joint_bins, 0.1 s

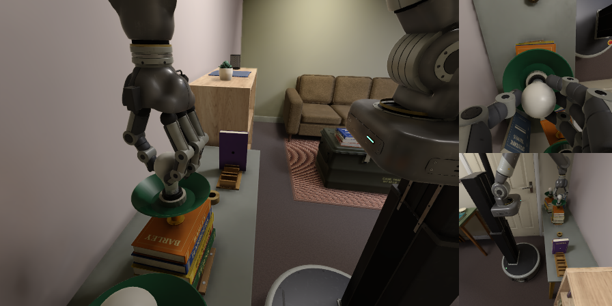R joints -3 30 24 104 -30 57 -153, 557 198 298, 0 1 -100, -99 16 0, 47, tips 0 -32 175, 30 24 176, 0 38 178, -30 24 176. Torso joints 903. Base. Camera 385 532 510, 13 -88 -46, -99 -16 2

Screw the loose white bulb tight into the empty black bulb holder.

124 127 122 128 132 127 154 54 128 128 128 128 128 128 128 128 128 128 128 128 128 128 128 128
